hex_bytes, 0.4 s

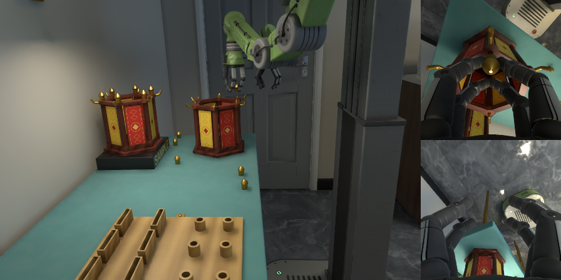R 279 263 1638, 0 100 0, 85 0 -52, 51, tips 18 -33 147, 18 33 147, -18 32 146, -18 -32 146. L 83 214 1319, -5 100 -4, 40 -2 -92, 12, tips 18 14 146, 18 -14 146, -18 -6 146, -18 4 146. Base. Camera 455, -2 31 95, 100 6 0

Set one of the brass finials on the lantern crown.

8008008008008008009978008008008008008008008008008008008008058008428217F57FCFFF800800800800800800800800800800800800800800800
